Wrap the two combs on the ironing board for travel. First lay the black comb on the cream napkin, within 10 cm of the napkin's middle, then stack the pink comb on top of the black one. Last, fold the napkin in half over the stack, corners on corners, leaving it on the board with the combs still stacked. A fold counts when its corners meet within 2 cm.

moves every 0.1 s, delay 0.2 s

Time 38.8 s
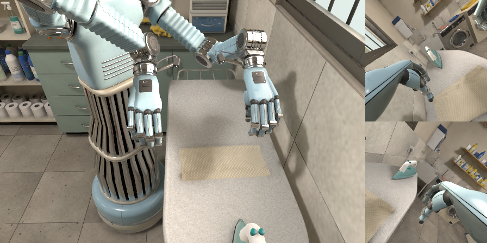C540 R480620383502600498509498400045t516558627i525619627m507620627r489620623l472623606e428527389 L549620395501600498491502600045t516441627i525380627m507380627r489380622l472377606e526613494

R500500500 L500499500501501501500
hold
hold
L500500500
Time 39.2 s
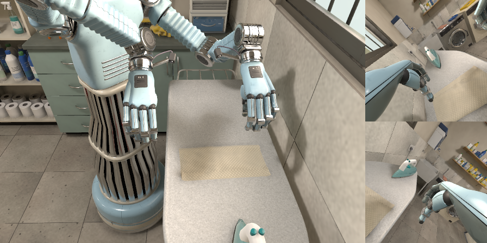C540 R479619384501600500509500400045t516558627i525619627m507620627r489620623l472623606e428527389 L548619397500600500492500600045t516441627i525380627m507380627r489380622l472377606e527612494

L500500500
hold
hold
hold
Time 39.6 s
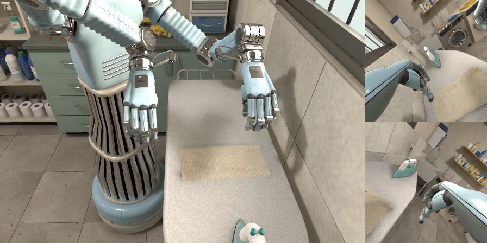C540 R479619384501600500509500400045t516558627i525619627m507620627r489620623l472623606e428527389 L548619397500600500492500600045t516441627i525380627m507380627r489380622l472377606e527612494

hold
hold
hold
hold
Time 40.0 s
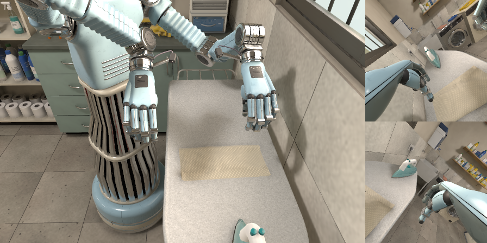C540 R479619384501600500509500400045t516558627i525619627m507620627r489620623l472623606e428527389 L548619397500600500492500600045t516441627i525380627m507380627r489380622l472377606e527612494

done
